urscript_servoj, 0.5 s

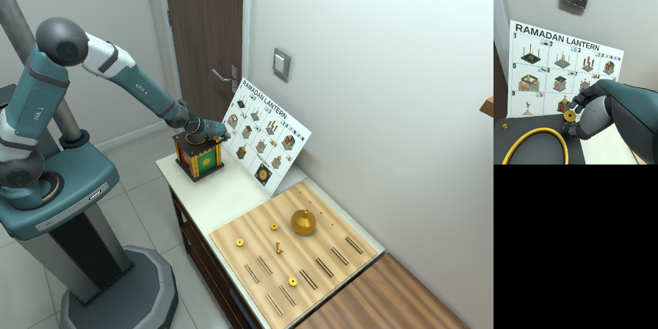R joints -74 32 117 -12 36, 190 562 170, -29 29 -91, 70 71 0, 30, tips 16 24 124, 24 69 126, 6 69 125. Torso joints 738. Base. Camera 826 -14 943, -43 52 -73, 75 66 3
servoj([-1.2875, 0.5640, 2.0336, -0.2129, 0.6357])
rq_move(174)
set_thumb([0.016, 0.024, 0.124])
set_index([0.024, 0.069, 0.126])
set_middle([0.006, 0.069, 0.125])
set_torso([0.738])
set_base([0.000, 0.000, 0.0000])

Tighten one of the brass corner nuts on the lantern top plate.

servoj([-1.2873, 0.5315, 2.0329, -0.1803, 0.6354])
set_thumb([0.015, 0.023, 0.124])
set_middle([0.006, 0.070, 0.125])
set_base([0.000, 0.000, 0.0004])
